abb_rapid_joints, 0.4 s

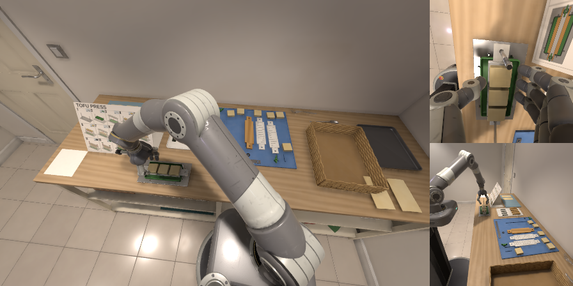R joints -51 53 21 83 -43 55 61, 355 579 96, 8 1 -100, 99 12 8, 56, tips 0 -41 176, 30 38 178, 0 39 178, -30 38 178. Torso joints 874. Base. Head 10 55. Camera 11 170 872, 57 10 -82, 17 -99 0
MoveAbsJ [-50.7,52.8,21.0,82.7,-42.6,55.3,61.3], vmax, fine, tool0;
g_MoveTo 56.5;
Set_thumb [0.0,-41.3,175.8];
Set_index [30.3,38.2,177.8];
Set_middle [0.0,38.5,178.1];
Set_ring [-30.3,38.5,178.1];
Set_torso [873.8];
Set_base [0.0,0.0,0.0];
Set_head [9.9,54.9];

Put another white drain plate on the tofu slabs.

MoveAbsJ [-42.4,42.4,23.8,95.2,-41.1,53.3,59.0], vmax, fine, tool0;
g_MoveTo 19.6;
Set_thumb [0.0,-21.5,175.9];
Set_index [30.3,19.0,177.8];
Set_middle [0.0,18.6,178.1];
Set_ring [-30.3,18.6,178.1];
